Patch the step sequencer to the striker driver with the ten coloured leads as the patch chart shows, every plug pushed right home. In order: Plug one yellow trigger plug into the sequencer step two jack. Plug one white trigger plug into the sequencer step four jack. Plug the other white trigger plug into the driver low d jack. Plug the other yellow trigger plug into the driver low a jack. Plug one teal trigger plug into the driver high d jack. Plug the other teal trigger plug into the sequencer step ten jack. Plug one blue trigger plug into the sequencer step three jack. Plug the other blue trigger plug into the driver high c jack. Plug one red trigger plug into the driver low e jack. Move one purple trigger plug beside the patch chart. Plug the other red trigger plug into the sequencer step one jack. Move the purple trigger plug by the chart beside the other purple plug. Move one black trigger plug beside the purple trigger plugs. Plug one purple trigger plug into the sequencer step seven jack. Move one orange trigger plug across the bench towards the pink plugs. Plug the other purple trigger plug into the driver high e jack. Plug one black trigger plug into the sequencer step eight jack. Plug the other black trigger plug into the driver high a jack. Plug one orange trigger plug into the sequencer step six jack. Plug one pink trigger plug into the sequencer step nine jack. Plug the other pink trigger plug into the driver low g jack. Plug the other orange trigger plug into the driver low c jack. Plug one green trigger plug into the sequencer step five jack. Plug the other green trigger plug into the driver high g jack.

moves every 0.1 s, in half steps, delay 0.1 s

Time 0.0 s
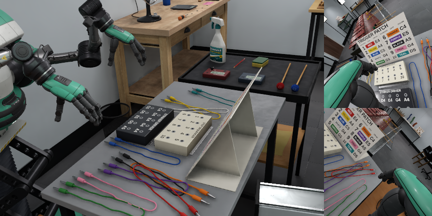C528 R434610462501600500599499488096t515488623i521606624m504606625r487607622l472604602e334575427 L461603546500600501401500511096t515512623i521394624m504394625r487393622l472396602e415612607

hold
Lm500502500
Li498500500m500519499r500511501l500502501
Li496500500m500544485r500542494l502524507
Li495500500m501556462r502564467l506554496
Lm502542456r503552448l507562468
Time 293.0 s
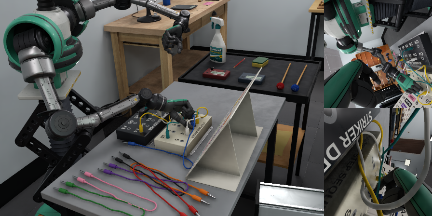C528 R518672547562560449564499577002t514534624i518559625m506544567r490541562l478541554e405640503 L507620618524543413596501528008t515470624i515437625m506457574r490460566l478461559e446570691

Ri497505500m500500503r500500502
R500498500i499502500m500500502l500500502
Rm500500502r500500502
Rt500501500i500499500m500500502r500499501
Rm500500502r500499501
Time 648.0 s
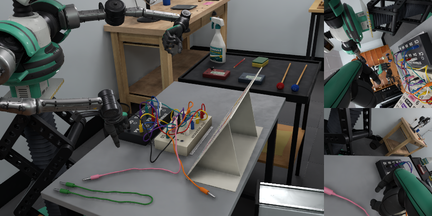C528 R450658499509600502479500598008t515530624i515564625m506543574r490540566l479539560e381586444 L507619618524543413596501527008t515470624i515437625m506457574r490460566l478461559e440580655

R450564442494480523500
R461556454495484518500
R474538469495490511500
R487518485496496505500
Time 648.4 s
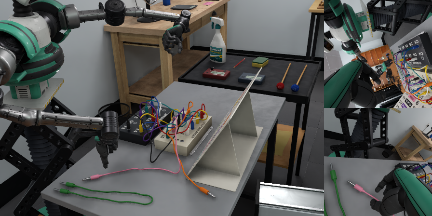C528 R440669488495600499467499594008t515530624i515564625m506543574r490540566l479539560e382588444 L507619618524543413596501527008t515470624i515437625m506457574r490460566l478461559e440580655

R494506495
hold
R500500500
R498502501
R489512505
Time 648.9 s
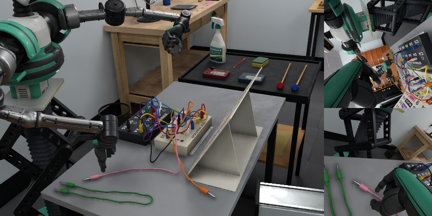C528 R439671487494600498466500594008t515530624i515564625m506543574r490540566l479539560e382589444 L507619618524543413596501527008t515470624i515437625m506457574r490460566l478461559e440580655

R475524513
R464536518502502499500
R460542520
R469542514501502497500
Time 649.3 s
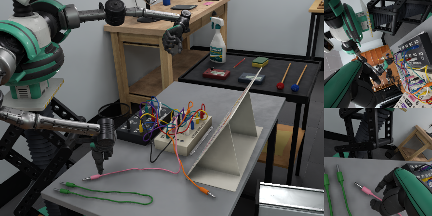C528 R434675489494600498467500594008t515530624i515564625m506543574r490540566l479539560e380589444 L507619618524543413596501527008t515470624i515437625m506457574r490460566l478461559e440580655

R484538509
R494528502
R500518500
R502508499
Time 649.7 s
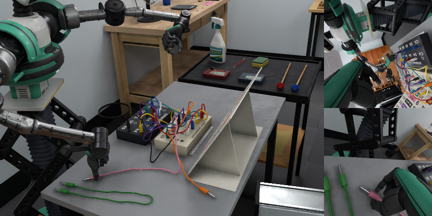C528 R430683491495600498468500595008t515530624i515564625m506543574r490540566l479539560e380590444 L507619618524543413596501527008t515470624i515437625m506457574r490460566l478461559e440580655

R500504500
hold
hold
Rt499503500i500498500
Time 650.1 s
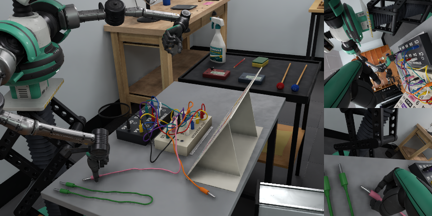C528 R430684491495600498467500595008t515530624i515563625m506543574r490540566l479539560e380591444 L507619618524543413596501527008t515470624i515437625m506457574r490460566l478461559e440580655

Rt500505500i501496500
hold
Rt500506500i501495500
Rt499506499i500495500
Rt499507499i499500500
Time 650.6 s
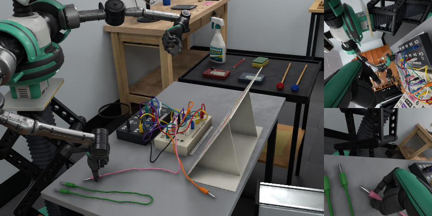C528 R430684491495600498468500595004t516532625i516559626m506543574r490540566l479539560e380591444 L507619618524543413596501527008t515470624i515437625m506457574r490460566l478461559e440580655

Rt500506498i500496498
Rt501511497i501492497m500500498r500500498l500500498
Rt501515495i502486495m500500497r500500497
Rt501516495i502486495m500500497l501500497
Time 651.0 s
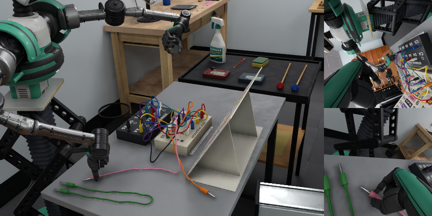C528 R430684491495600498468500595002t515533625i516558625m506543574r490540566l479539559e380591444 L507619618524543413596501527008t515470624i515437625m506457574r490460566l478461559e440580655

Rm500500497r500500497
Rm500500497r500500497l501501497
Rm500500497
Rm500500497r500500497l500500498
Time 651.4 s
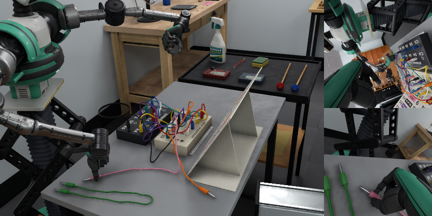C528 R430684491495600498468501595002t515534625i516557625m507544569r490540561l479540555e380591444 L507619618524543413596501527008t515470624i515437625m506457574r490460566l478461559e440580655

R500504500501500502500m500500497l500500498
R501504502498500511500m500500497r500501497l500500498
R504504502493500522500e533518509
R508504504490500531500m500500497r500501498l500501498
R509506503488500535500
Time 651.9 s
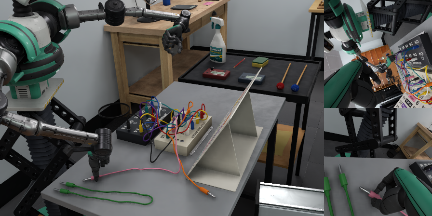C528 R431684491488599496468500595002t515534625i516557625m507544565r490541558l479540553e383592445 L507619618524543413596501527008t515470624i515437625m506457574r490460566l478461559e440580655

R509506503487500538500m500501498r499501499
R509506503487500538500
R509506503487500538500
R508508502485498539500r500501499l500501499
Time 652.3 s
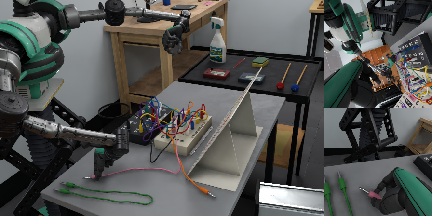C528 R432684492463592488468500595002t515534625i516557625m507544563r490542557l478541551e394599450 L507619618524543413596501527008t515470624i515437625m506457574r490460566l478461559e440580656

R508508502485498539500
R509508503487500538500
R507508503487500533500
R504506502489500527500
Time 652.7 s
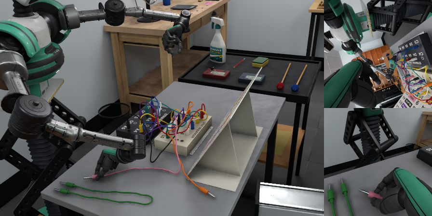C528 R433684492438576479468499595002t517535625i516558625m507545563r490542556l478542551e407608460 L507619618524543413596501527008t515470624i515437625m506457574r490460566l478461559e440580656

R503504501494500516500
hold
hold
hold
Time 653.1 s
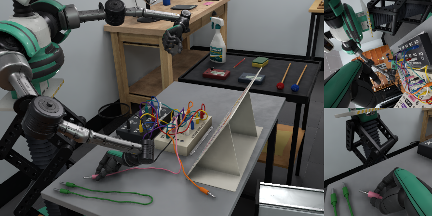C528 R433684492431568477468499595002t517535625i516558625m507545563r490542556l478542550e410610463 L507619618524543413596501527008t515470624i515437625m506457574r490460566l478461559e440580656

R500498500
R500490500
R499474498
R498458501501500497500
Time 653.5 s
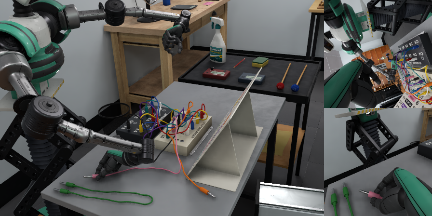C528 R433684492431568477468500595002t516535625i516558625m507545563r490542556l478542550e409609462 L507619618524543413596501527008t515470624i515437625m506457574r490460566l478461559e440580656

R500444510503504491500e480462468
R502434518506508481500
R503430525508512473500
R502430528509514470500
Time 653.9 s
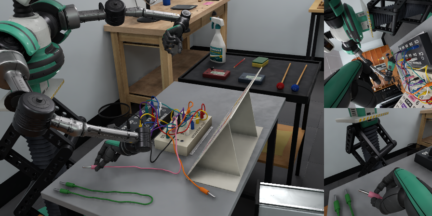C528 R433673494435574480470500595002t515535625i516558625m507545563r490542556l478542550e405603456 L507619618524543413596501527008t515470624i515437625m506457574r490460566l478461559e440580656

R503432529509514467500
R503432529509514467500
R501432530508514466500
R503434532508514466500
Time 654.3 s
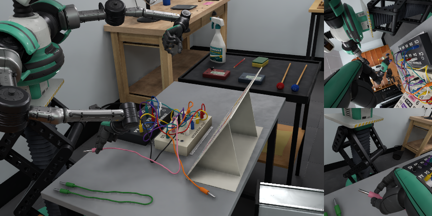C528 R435660500453588489479501598002t515535625i516558625m507545563r490542556l478542550e394594448 L507619618524543413596501527008t515470624i515437625m506457574r490460566l478461559e440580656

R506442537506514467500
R513454544506514467500
R520466554505514465500
R527476561505514465500
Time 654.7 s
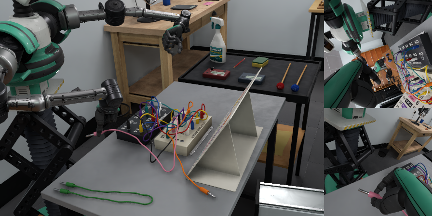C528 R438647510479598497490501600002t515535625i516558625m507545563r490542556l478542550e384586444 L507619618524543413596501527008t515470624i515437625m506457574r490460566l478461559e440580656

R528480566503512466500
R530482565502514464500
R528482566500514464500
R528484566500514464500
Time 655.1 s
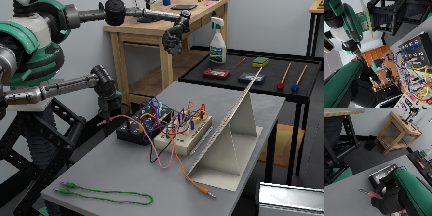C528 R445643523504600499500501600002t515535625i516558625m507545563r490542556l478542550e385586444 L507619618524543413596501527008t515470624i515437625m506457574r490460566l478461559e440580656

R529484567500512464500
R531484566498512462500e534506511
R532486565497514463500e541514513
R536490563497514463500e551520521
